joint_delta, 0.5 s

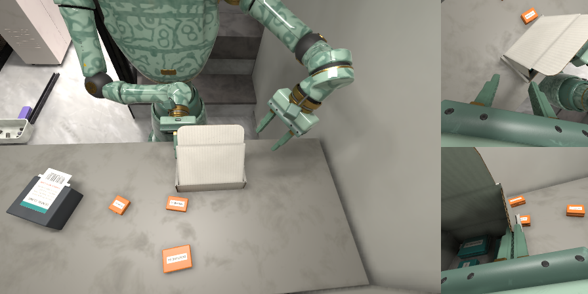R joints 40 3 -73 97 -10 -98 106, 520 43 94, 96 -1 -26, -1 -100 -1, 2. L joints 68 48 -37 91 126 -123 17, 546 289 222, 15 -38 -91, -86 -51 7, 53. Torso joints 317. Base. Camera 825 98 685, -48 11 -87, 9 99 8

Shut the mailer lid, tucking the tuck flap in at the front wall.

R500501502501503502500499 L624363369437563335474513 T499 B500500500
